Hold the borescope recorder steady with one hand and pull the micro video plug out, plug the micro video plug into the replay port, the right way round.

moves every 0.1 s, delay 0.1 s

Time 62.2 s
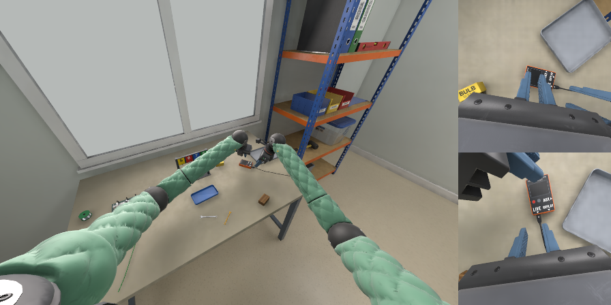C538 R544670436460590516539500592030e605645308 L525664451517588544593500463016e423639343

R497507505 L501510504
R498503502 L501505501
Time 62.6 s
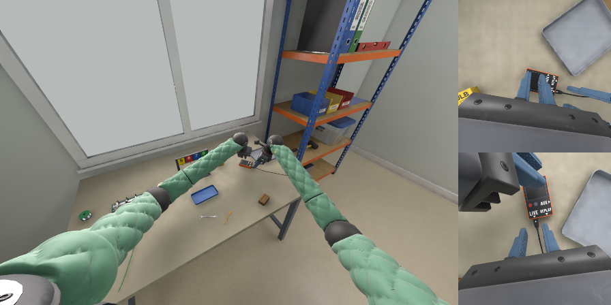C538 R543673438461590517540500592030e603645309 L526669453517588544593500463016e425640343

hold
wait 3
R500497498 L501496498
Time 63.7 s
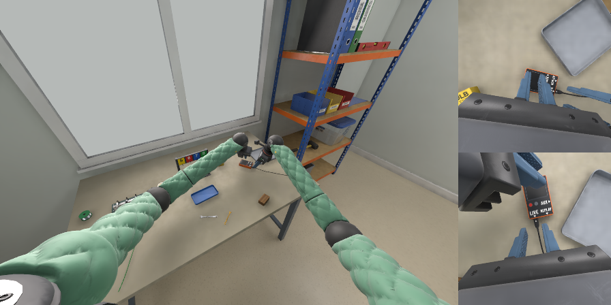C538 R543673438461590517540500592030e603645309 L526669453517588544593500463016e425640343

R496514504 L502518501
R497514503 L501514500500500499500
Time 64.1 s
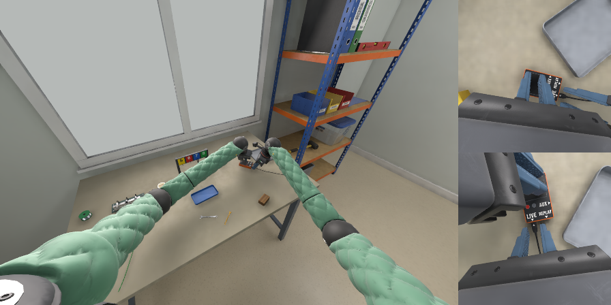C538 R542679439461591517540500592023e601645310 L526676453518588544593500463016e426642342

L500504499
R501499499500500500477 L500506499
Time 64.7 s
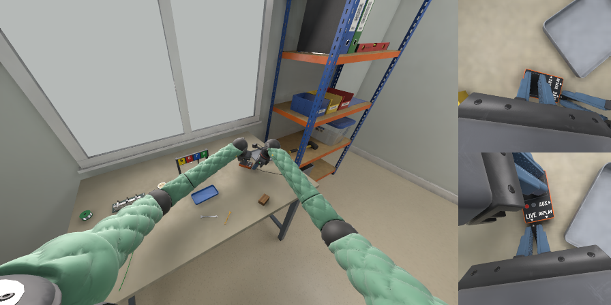C538 R542681440462591517540500592010e600646311 L526677455518588545593500463016e426643343

L500512499
hold
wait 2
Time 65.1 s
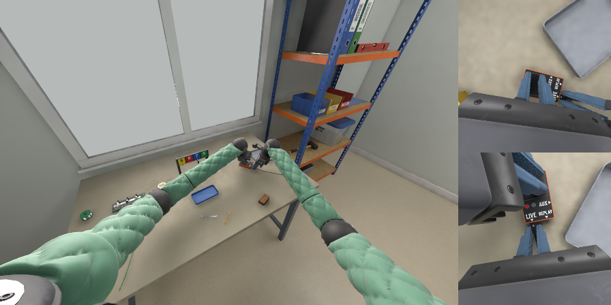C538 R542681441461591517540500592010e600645311 L527677455518588545593500463016e426643343

R502500499
R504499498
R505499497
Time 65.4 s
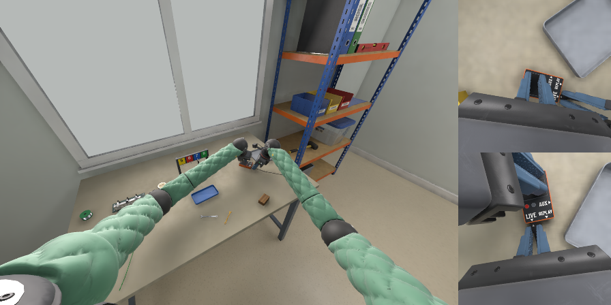C538 R542681441461591517540500592010e600645311 L527677455518588545593500463016e426643343

R507499496
R509499496
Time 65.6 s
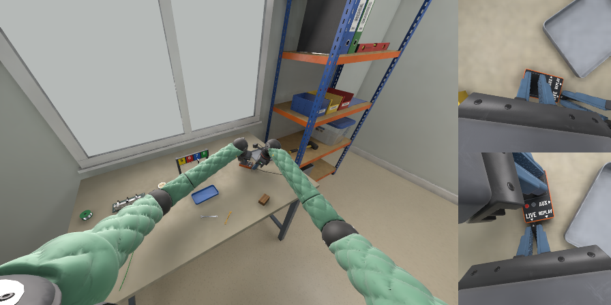C538 R542681440461590517540500592009e601646311 L527677455518588545593499463016e427642343

R510499495e499500501 L499512499
R507499496
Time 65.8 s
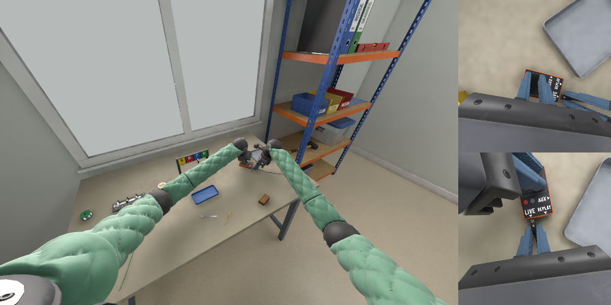C538 R545681440461591517540500591010e602646310 L527677455518588545593500463016e427642343

R503499497 L500512499
R503498499
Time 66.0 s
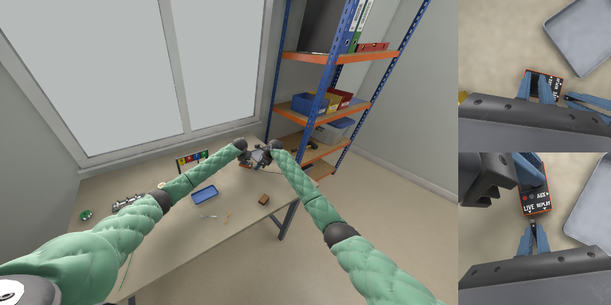C538 R545681439461591517540500592009e602647310 L526677455518588545593500463016e426642343

R504498503
R507498508
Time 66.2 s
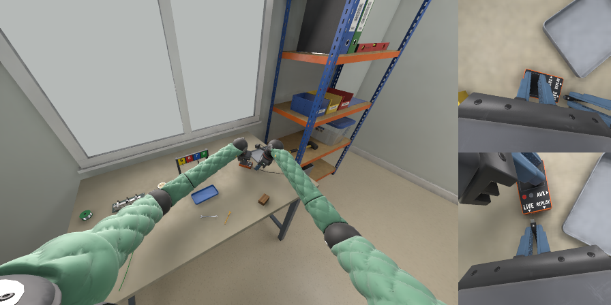C538 R546681439462591517540500592009e602647309 L526677455518588545593500463016e426642343

R506498513
R504498514
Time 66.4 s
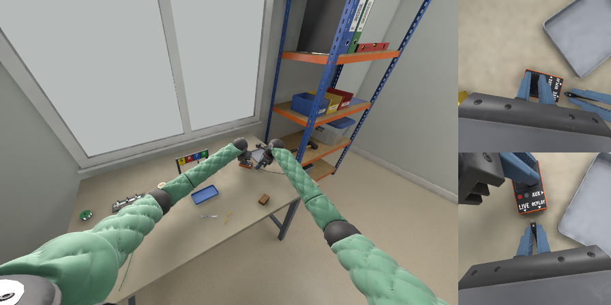C538 R548681441461591517540500592009e602645311 L526677455518588545593500463016e426642343

R500498510
R498498505
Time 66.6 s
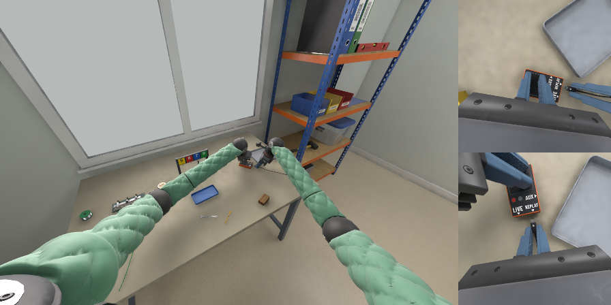C538 R548680444461591516540500592009e601643313 L526677455518588545593500463016e426642343

R498498502
hold
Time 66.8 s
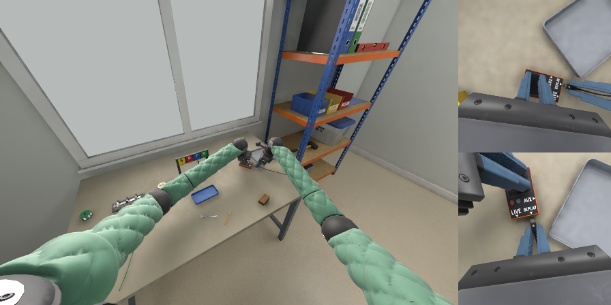C538 R547680445461591517540500592009e600642314 L527677455518588545593500463016e426642343

hold
R499499500
R498499501
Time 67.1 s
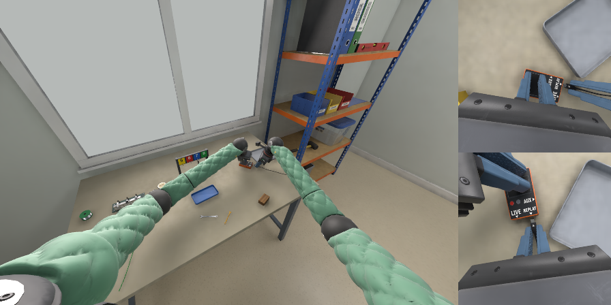C538 R547680445462591517540500592009e600642314 L527677455518588545593500463016e426642343

R497499501
R497498500
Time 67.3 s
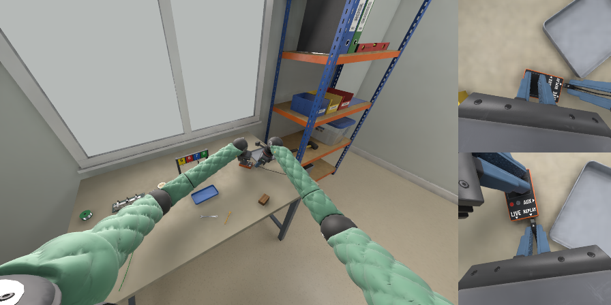C538 R547680446462591517540500592009e600642314 L527677455518588545593500463016e426642343

R498498500
R498499500
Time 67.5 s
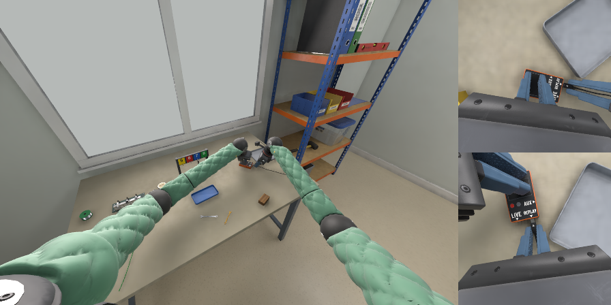C538 R546680446462591517540500592010e599642315 L527677455518588545593500463016e426642343

R498498500
R498498500
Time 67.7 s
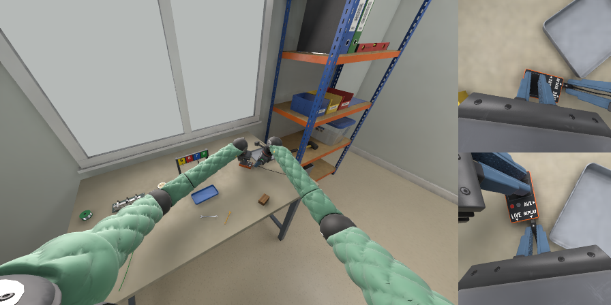C538 R546680446462591517540500592009e599642315 L526677455518588545593500463016e426642343

hold
hold
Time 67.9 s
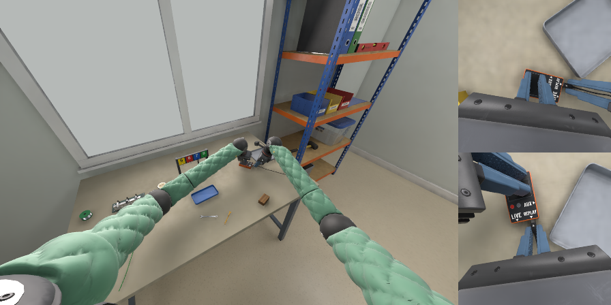C538 R546680446462591517540500592009e599641315 L526677455518588545593500463016e426642343

hold
R498499500
R497499500
R496498501
R495498501 L501512498
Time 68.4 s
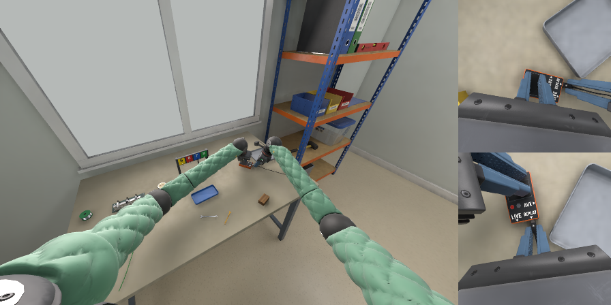C538 R546680446462591517540500592009e599641315 L526677455518588545593500463016e426642343

R494499502
R493499502 L502512498
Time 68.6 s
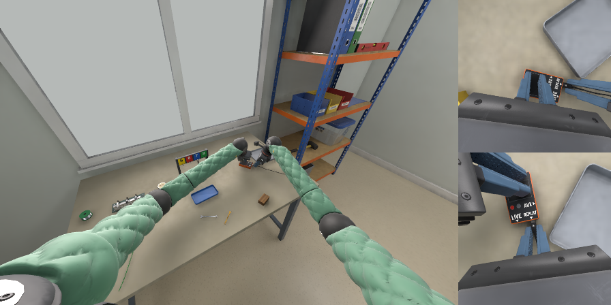C538 R545680446462591516540500592009e598641316 L526677455518588545593500463016e426642343

R492499502
R491499503
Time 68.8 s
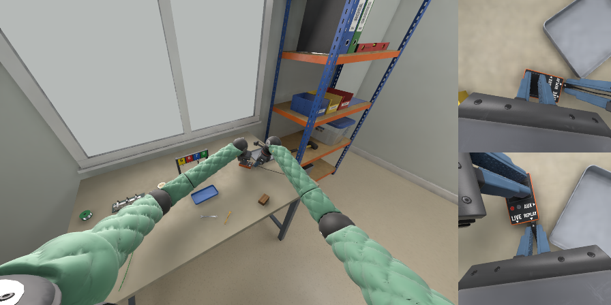C538 R545680447463591516540500592009e598641316 L526677455517588545593500464016e426642343

hold
R494498501
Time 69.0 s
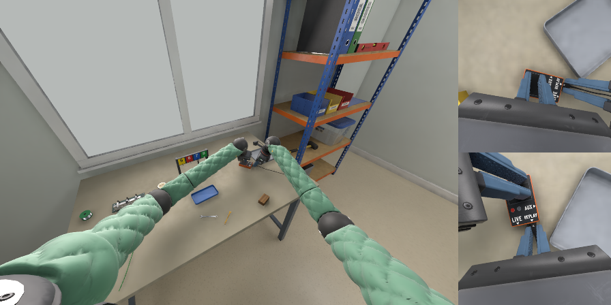C538 R544680447463591516540500591010e597641316 L526677455517588545593500464016e426642343

L503512497
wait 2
R496498500 L502512497
R498498499 L501512498
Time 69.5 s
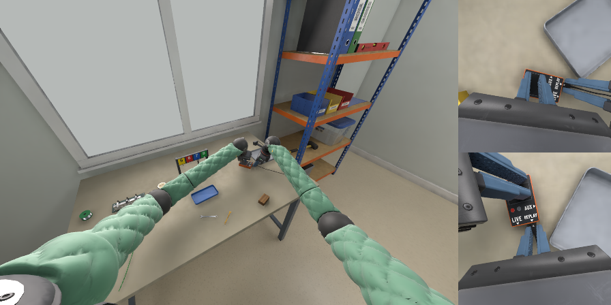C538 R544680447463591516540500591009e597640316 L526677455517588545593500464016e426642343

R500498498
R501498498
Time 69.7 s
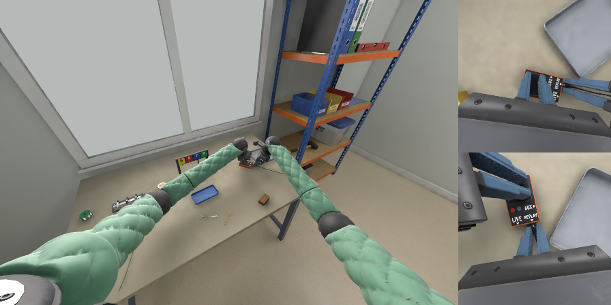C538 R544680447462591517540500591009e598641316 L526677455517588545593500464016e426642343

L500512498
hold
hold
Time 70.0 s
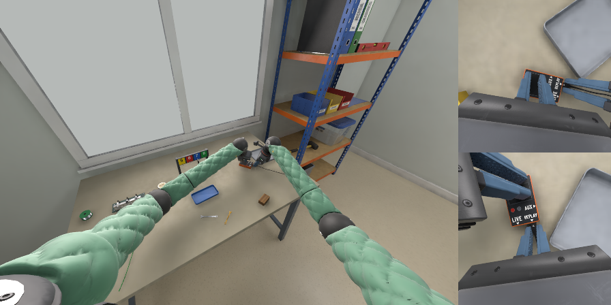C538 R544680447462591517540500591009e598641315 L527677454518588545593500463016e426642342

R501498498500500500511
hold
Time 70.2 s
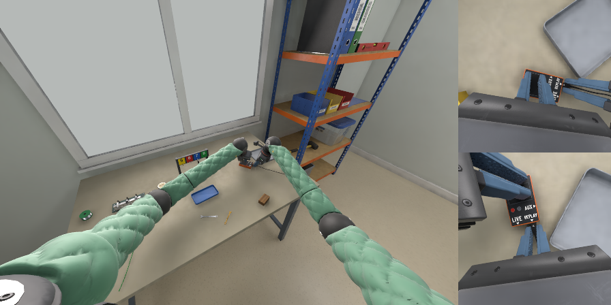C538 R544680447462591517540500591009e598641315 L526677454518587545593500463016e426642342

hold
hold
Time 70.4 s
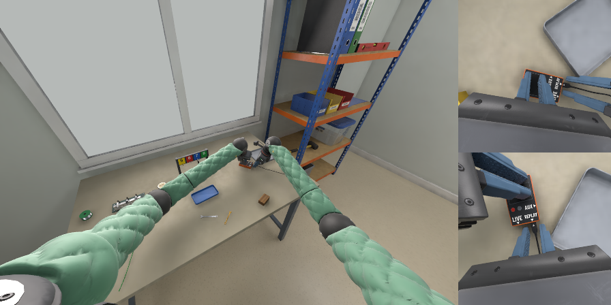C538 R545680447462591517541500591020e598641315 L526677455518587545593500463016e426642342

R500498499 L500511498
R501495499 L500508498
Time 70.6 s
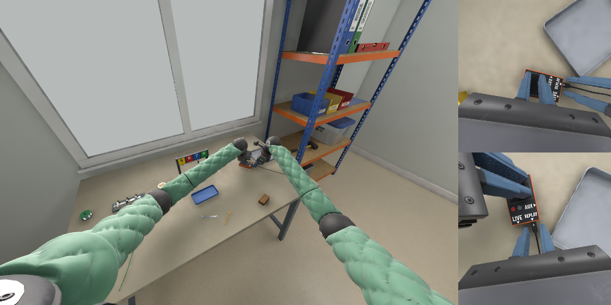C538 R545680447462591517540500591020e599641315 L526677455518587545593500463016e426642343

R503490498e496497504 L500502498
R506483496e499497503 L500493497
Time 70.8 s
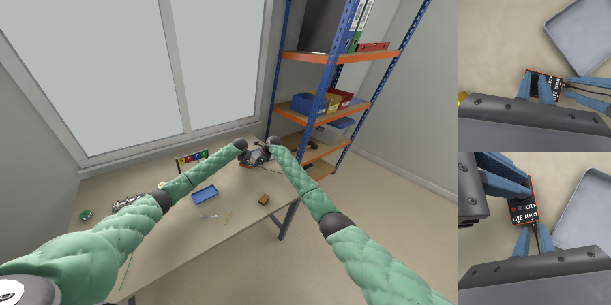C538 R545679446462591517540500591020e599641315 L526676454518588545593500463016e426642342

R509477494500500500506 L500481496499500501514
R514472492 L499468495e505493506
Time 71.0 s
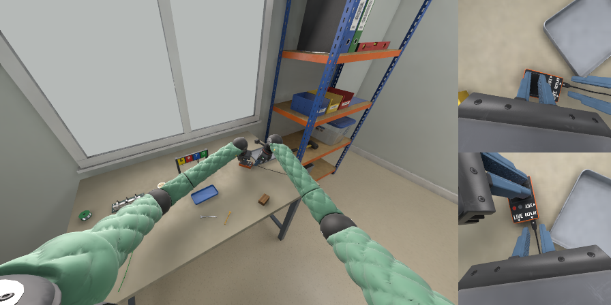C538 R546676445462591517540500591020e599641314 L526675453518588544593500463016e426642342

R517470491500500501517 L499463494500500500529
R519470490 L499463493
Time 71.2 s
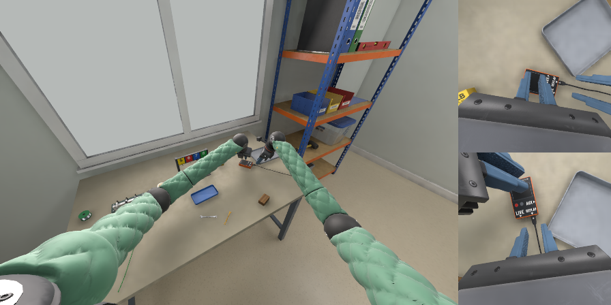C538 R549670443462591517541500591036e602640313 L526668452517588544593500463028e425640342

R516476492500499500506 L498469494
R513484494 L498478496
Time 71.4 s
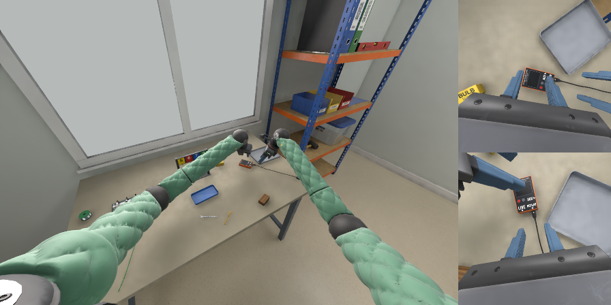C538 R553664442461591517540500591045e606640313 L525661451517588544593500463045e424639344

R507491496500500500500 L499488497
hold
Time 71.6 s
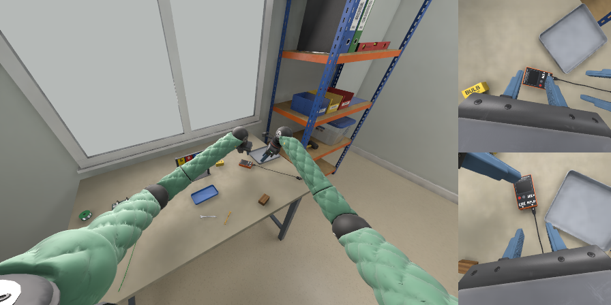C538 R555662441462591517540500592045e608639312 L525658451517588544593500463045e423638345

hold
R500498499
hold
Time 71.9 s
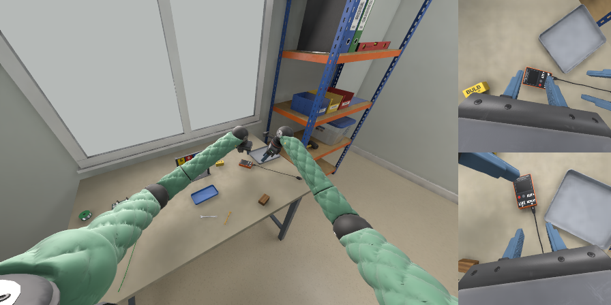C538 R555661441461591517540500592045e609639312 L525657451517588544593500463045e423637345

hold
hold
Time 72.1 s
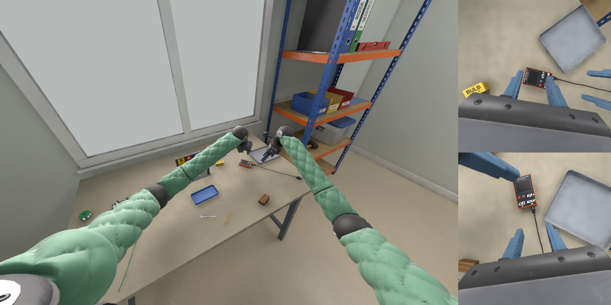C538 R555661441462591517540500592045e609639312 L525657451517588544593500463045e423637345

hold
R500499499
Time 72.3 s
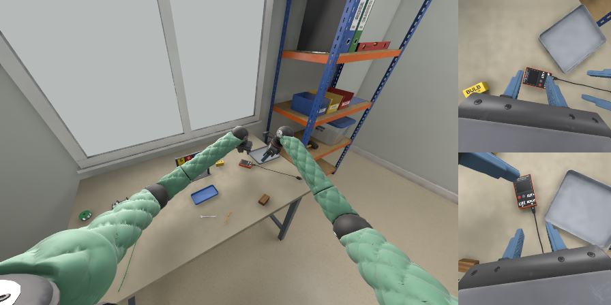C538 R555661441462591517540500592045e609639312 L525657451517588544593500463045e423637345

hold
hold
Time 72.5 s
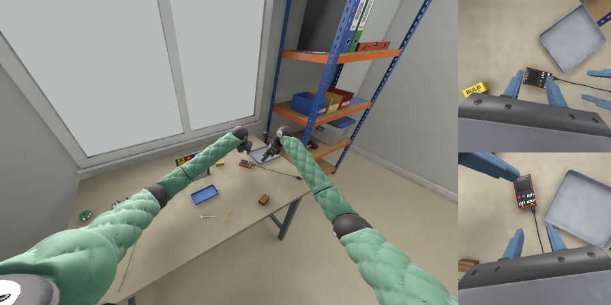C538 R555661441462591517540500592045e609639312 L525657451517588544593500463045e423637345

hold
hold
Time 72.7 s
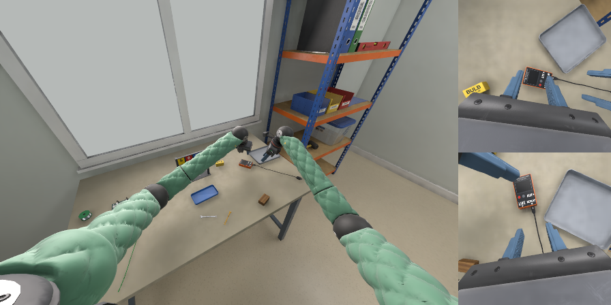C538 R555661441462591517540500592045e609639312 L525657451517588544593500463045e423637345

done
